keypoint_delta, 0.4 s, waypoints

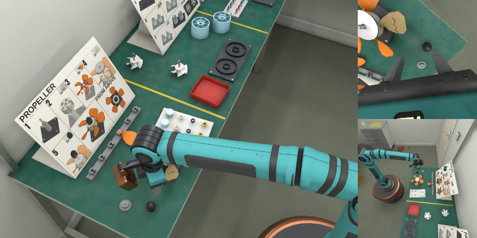R -60 1001 473, 0 100 0, 35 -1 -94, 64. Camera 1920, 2 81 58, 100 -2 0

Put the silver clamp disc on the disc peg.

R515488544525499506474500496
